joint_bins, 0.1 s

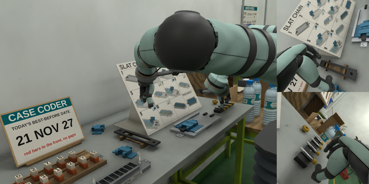R joints 101 38 -111 111 137 -137 -129, 405 -213 34, 0 -30 -96, 5 -95 30, 24, tips 13 14 91, 13 64 91, 5 37 62. L joints 75 95 -68 123 102 -52 29, 464 268 152, 0 0 -100, -82 57 0, 33, tips 12 -8 92, 12 -71 92, 5 -37 62. Torso joints 237. Base. Camera -29 846 395, 65 -71 -25, -74 -67 -5

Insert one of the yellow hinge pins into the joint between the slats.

124 128 128 126 124 128 127 62 129 132 128 129 124 128 128 128 128 128 128 128 128 128 128 128 106 128 128 128 128 128 128 128 128 128 128 128 128 128
